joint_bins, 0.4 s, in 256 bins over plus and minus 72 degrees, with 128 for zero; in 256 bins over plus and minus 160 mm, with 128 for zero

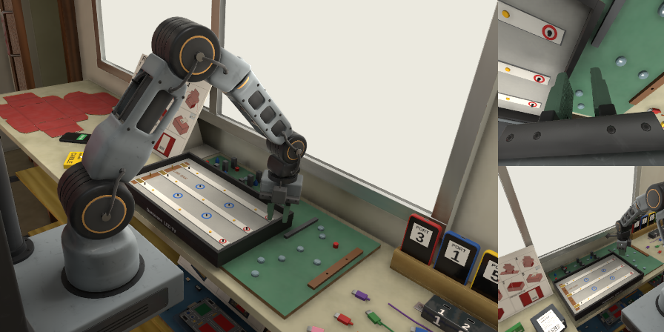R joints 11 28 111 -1 41 -46, 477 -85 91, -1 0 -100, 58 -82 0, 26. Torso joints 538. Base. Camera -227 -667 698, 63 62 -47, 72 -69 6

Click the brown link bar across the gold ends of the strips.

144 138 112 129 135 139 70 128 128 128 128
